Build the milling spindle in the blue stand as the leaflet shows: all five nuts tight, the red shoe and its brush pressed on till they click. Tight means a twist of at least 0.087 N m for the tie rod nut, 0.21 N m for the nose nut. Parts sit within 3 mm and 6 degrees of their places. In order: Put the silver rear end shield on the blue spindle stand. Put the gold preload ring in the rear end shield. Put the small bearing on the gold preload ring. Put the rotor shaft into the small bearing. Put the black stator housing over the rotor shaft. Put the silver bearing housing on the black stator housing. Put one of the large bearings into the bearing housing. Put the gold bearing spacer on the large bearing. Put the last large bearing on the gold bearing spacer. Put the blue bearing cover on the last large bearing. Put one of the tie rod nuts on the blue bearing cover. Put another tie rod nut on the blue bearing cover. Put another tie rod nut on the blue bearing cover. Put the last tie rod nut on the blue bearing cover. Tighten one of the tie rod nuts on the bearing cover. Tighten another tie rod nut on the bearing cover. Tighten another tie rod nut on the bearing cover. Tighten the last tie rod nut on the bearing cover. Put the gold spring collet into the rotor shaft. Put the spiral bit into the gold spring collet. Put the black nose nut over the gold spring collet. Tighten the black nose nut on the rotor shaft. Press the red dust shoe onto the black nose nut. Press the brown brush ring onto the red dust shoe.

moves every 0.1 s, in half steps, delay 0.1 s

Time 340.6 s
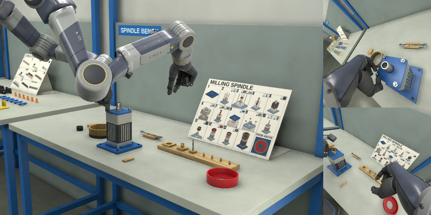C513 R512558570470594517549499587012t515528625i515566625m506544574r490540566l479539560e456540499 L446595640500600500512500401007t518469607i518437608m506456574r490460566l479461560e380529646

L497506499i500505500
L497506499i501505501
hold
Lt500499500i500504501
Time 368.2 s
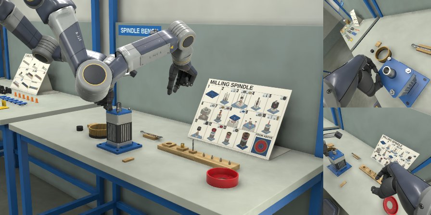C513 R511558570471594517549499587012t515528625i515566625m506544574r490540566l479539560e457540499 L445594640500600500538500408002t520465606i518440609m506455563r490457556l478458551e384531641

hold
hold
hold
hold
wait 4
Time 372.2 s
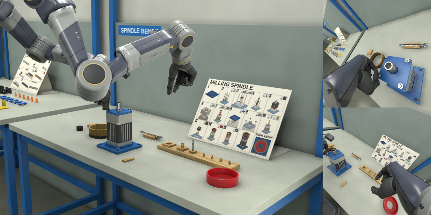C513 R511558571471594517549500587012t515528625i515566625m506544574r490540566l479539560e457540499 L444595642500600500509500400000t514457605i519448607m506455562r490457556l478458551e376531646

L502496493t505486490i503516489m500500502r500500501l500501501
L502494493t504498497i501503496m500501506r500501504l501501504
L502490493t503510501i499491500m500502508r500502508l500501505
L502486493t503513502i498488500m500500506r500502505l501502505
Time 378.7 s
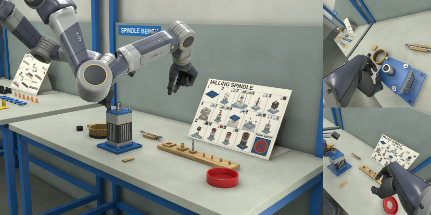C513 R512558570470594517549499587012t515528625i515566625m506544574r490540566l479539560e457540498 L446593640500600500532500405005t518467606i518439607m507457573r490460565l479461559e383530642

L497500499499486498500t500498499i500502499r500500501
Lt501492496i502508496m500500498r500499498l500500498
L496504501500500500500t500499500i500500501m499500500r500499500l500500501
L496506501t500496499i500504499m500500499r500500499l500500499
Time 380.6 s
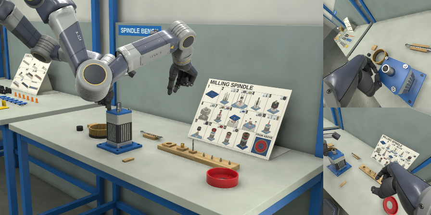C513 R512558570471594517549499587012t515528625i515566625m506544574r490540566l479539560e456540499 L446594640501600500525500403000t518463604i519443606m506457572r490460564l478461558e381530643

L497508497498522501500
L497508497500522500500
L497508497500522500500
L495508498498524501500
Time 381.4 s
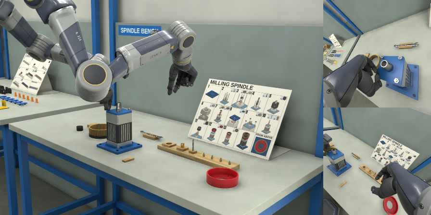C513 R512558570470594517549499587012t515528625i515566625m506544574r490540566l479539560e457540499 L446594640501600500493500400000t518463604i519443606m506457572r490460564l478461558e375529649

L495508498498504501500
hold
hold
hold
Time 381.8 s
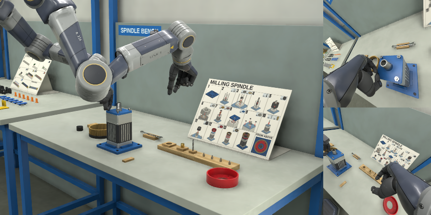C513 R512558570470594517549499587012t515528625i515566625m506544574r490540566l479539560e457540499 L446594640501600500490500401000t518463604i519443606m506457572r490460564l478461558e374529649

Lt500499500i500501500
Lt500501500i500499500
Lt500503500i500497500
Lt500505502i500496500
hold
Lt500504502
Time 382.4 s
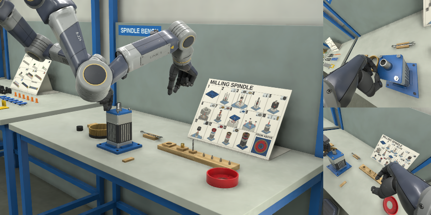C513 R512558570470594517549499587012t515528625i515566625m506544574r490540566l479539560e457540499 L446595640500600500490500401001t518464603i519439606m506457572r490460564l478461558e374530649

Lt500505502
L497502497
L497494499t500505503
L497488499i499499501m500500501r500500501l500500501
Lt499501501m500500502
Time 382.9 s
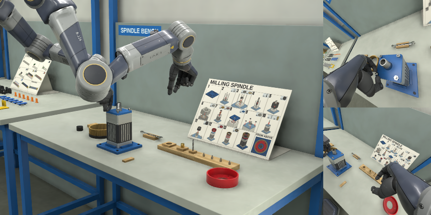C513 R512558570470594517549499587012t515528625i515566625m506544574r490540566l479539560e457540498 L446594640500600499490500401006t518469605i519439606m506457572r490460564l478461558e374529649

Lt499500501i499498502r500500502
L496498501l501500501
hold
Lm500500501
hold
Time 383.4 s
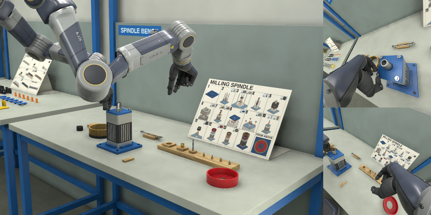C513 R512558570470594517549499587012t515528625i515566625m506544574r490540566l479539560e457540498 L446593640500600499490500401008t517469606i518437608m506457574r490460566l479461559e374529649

L497500499500480500500
L497500499500454500500t500499500i500502500
L499500496500440500500t500498499i500502499e546502464
L497500497500438500500t500499500i500501500
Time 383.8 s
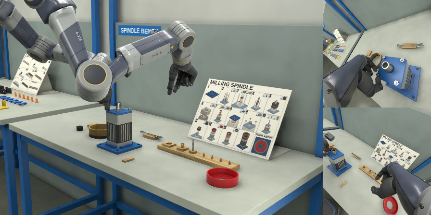C513 R512558570471594517549499587012t515528625i515566625m506544574r490540566l479539560e457540498 L446593640500600499518499402006t517469606i518438608m506457574r490460566l479461559e380530644

L497500499500456500500t500498499i500502499
L496500500500480500500t501495498i501505498m500500497r500500498l500500498
L496502501500496500500t500500501i500501500m500500499r500500499l500500499
L496504501i500499501m500500501r500500501l500500501
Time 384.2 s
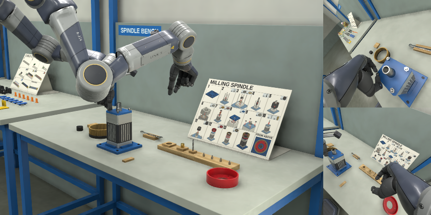C513 R512558570470594517549499587012t515528625i515566625m506544574r490540566l479539560e456540499 L446594639500600500538500408002t518465605i518441606m506457573r490460565l479461558e384530641

L496504500
L497504499t500500501i500501501
L497504499t500495500i500505500
L497504499
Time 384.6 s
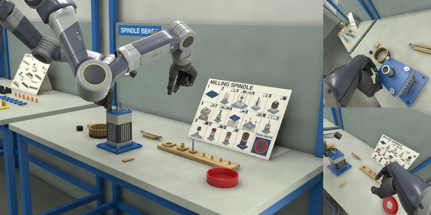C513 R512558570470594517549499587012t515528625i515566625m506544574r490540566l479539560e456540499 L446595640500600500538500407004t517467607i518440608m506457574r490460566l479461560e384531640

Li500505501
Lt500502499i500501500
Lt501499498i501503498m500499498r500500499l500500499
L497506499t501497498i501503498r500500498l500500498
Lm500500498r500500497
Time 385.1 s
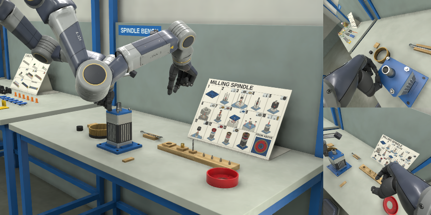C513 R512558571470594517549499587012t515528625i515566625m506544574r490540566l479539560e457540499 L446595640500600500538500407000t518465606i519443606m506456573r490460565l479461559e384531640

Lt500497499m500500498l500500498
Lt500496498i500504499
Lm500500498r500499499
L499504498500508500500t500495498i500505499r500499499l501499499
L497504499500518500500
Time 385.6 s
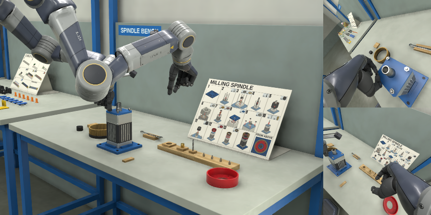C513 R512558570470594517549499587012t515528625i515566625m506544574r490540566l479539560e457540499 L446595640500600500537500407000t518464606i519443607m507456571r490459563l478461557e383531640

L497504499499524498500t501494498i501506498m500500499r500500499
L497504499498524501500t500493497i501507497l500500499
L497504499498524501500t500492496m500500499r499500498e489496515
L499504498500526500500t500491496i502508496m500500499l500500499
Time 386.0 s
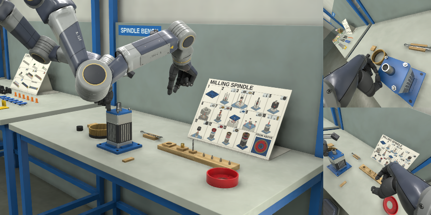C513 R512558570470594517549499587012t515528625i515566625m506544574r490540566l479539560e457540499 L446595640500600500522500402000t518464606i519443607m507456570r490459562l479460556e380531643

L499504498500526500500
L499504498497526499500t500490495i502510495m500500499l500500499
L499504498498526501500
L499504498500526500500t500489494i501511494m500500499r500499499
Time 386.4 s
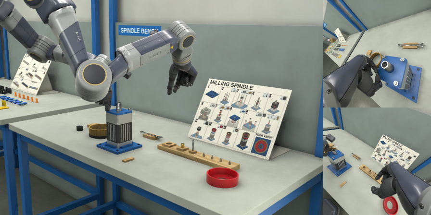C513 R512558570470594517549499587012t515528625i515566625m506544574r490540566l479539560e457540499 L446595640501600500504500400000t519464606i519443607m507456569r490459561l478460555e376530646

L497504499500518500500
Lt500488493i502512493m500500499
hold
Lt500486492i501514492m500500499r500500499l500499499
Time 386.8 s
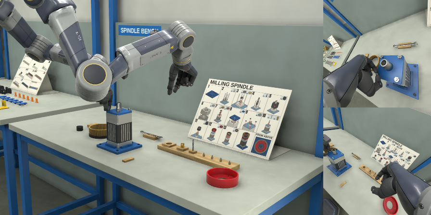C513 R512558570470594517549499587012t515528625i515566625m506544574r490540566l479539560e457540499 L446595640500600500494500400000t519464606i523443608m507456568r490458560l478460555e375530648

L497504499t501487493
Lt501494497i495508495
Lt503501500i502500500r500500501l500501501
Lt503502500i504499500m500500501r500500501
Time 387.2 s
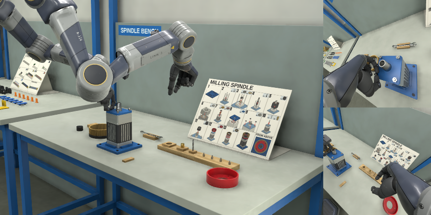C513 R512558570470594517549499587012t515528625i515566625m506544574r490540566l479539560e456540498 L447595640501600500493500400000t515464606i521445607m507456567r490458559l478459554e375530648

Lt502504501i505497500
L493502498t501505502i503495501
Lt500505500i501493501m500500501r500500501l501500501
Lt500505501i497492502m500500503r500501503l501500502
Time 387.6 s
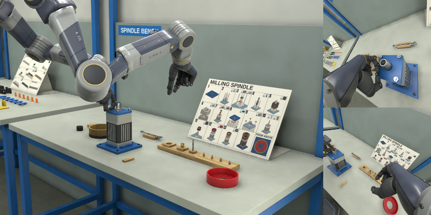C513 R511558570471594517549499587012t515528625i515566625m506544574r490540566l479539560e456540499 L446595640500600500493500400002t518467606i526443606m507456568r490458560l478460555e375530648

Li496493502m500500503
L496496501i496494502
L494490502t500501500i497496501l500500501
L496490501i496499500m500500504r500501503l500501503
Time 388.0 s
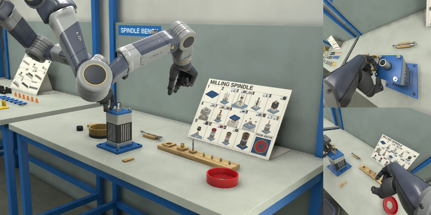C513 R512558570470594517549499587012t515528625i515566625m506544574r490540566l479539560e457540499 L446594640500600500493500400011t518471607i522435608m507456571r490459563l478460557e375530648

Lt500496499i496504499m500500502r500500502l501501502
Lt500499500i497501500m500500502r500500502l501500502
Lt500497499i499502499
Lt500500501i500500501m500500501r500500501
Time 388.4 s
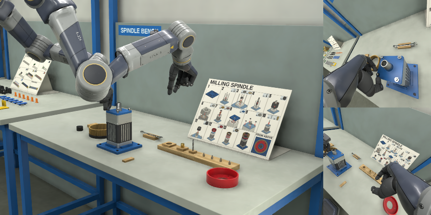C513 R512558571470594517549499587012t515528625i515566625m506544574r490540566l479539560e456540499 L446593640500600500493500400008t518469606i518436607m507456573r490460565l479461559e375530648

L498482501499504498500t500499499i501503499e502488510
L500458504499506498500t500501501i500500501e501480519
L507452514500518500500t499500500i500501500
L518464525500532500500t500500501
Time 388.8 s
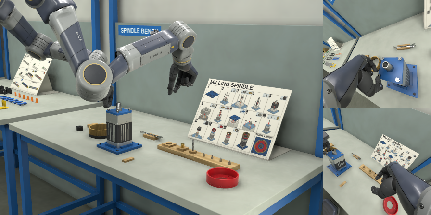C513 R512558570470594517549499587012t515528625i515566625m506544574r490540566l479539560e456540499 L447588640501600500489500401007t518469606i518437608m507456574r490460566l479461560e374527651

L517480522500528500500
L505492509
hold
L497498499
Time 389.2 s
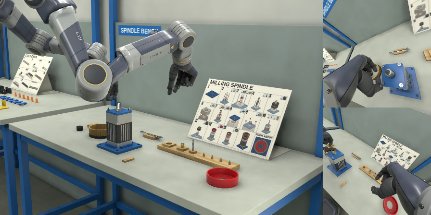C513 R512558571470594517549499587012t515528625i515566625m506544574r490540566l479539560e456540499 L450584644500600500474500403007t518469607i518437608m507456574r490460566l479461560e373524654

hold
Le495516491
Le486540473
Le479552461
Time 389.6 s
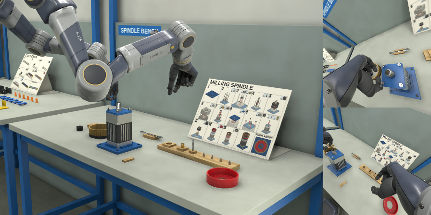C513 R512558570470594517549499587012t515528625i515566625m506544574r490540566l479539560e457540498 L450584644500600500474500403007t518469607i518437608m507456574r490460566l479461560e371528652

Le481552454
L497500499e484550451
Le486546450
Le489542448
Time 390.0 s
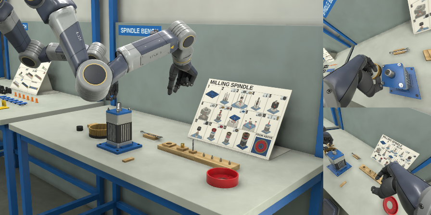C513 R512558570470594517549499587012t515528625i515566625m506544574r490540566l479539560e456540498 L450584644500600499474499403007t518469607i518437608m507456574r490460566l479461560e368537644

Le491536448
Le493532447
Le496528448
Le496524450
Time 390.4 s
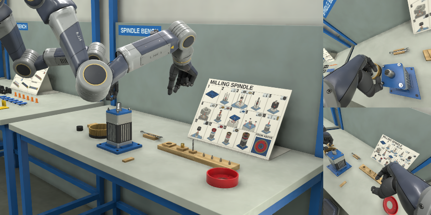C513 R512558570470594517549499587012t515528625i515566625m506544574r490540566l479539560e457540498 L450584644500600499474499403007t518469607i518437608m507456574r490460566l479461560e365547630

Le499516462
hold
L496500501
hold
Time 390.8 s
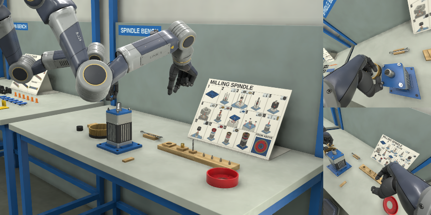C513 R512558570470594517549499587012t515528625i515566625m506544574r490540566l479539560e457540498 L450584644500600499474500403007t518469607i518437608m507456574r490460566l479461560e365549625

hold
L499496503500504500500
L512490515500522500500
L526486529500540500500
